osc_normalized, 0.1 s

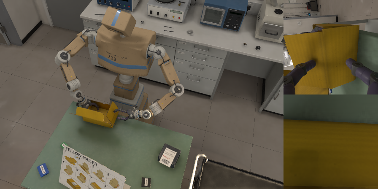R 452 -77 878, -3 47 -88, -100 -6 1, 76, tips 0 -46 146, 0 46 147. L 436 100 932, 15 -94 -31, 2 32 -95, 58, tips 0 37 146, 0 -37 147. Base. Camera 1348 584 2506, -58 -19 -79, -32 95 1

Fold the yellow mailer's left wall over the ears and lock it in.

[0.000, 0.000, 0.000, 0.000, 0.000, 0.000, -0.26, 0.000, 0.000, 0.000, 0.000, 0.000, 0.000, 0.023, -0.028, 0.004, 0.057, -0.016, -0.016, 0.06, 0.000, 0.000, 0.000, 0.000, 0.000, 0.000, 0.000, 0.000, 0.000]
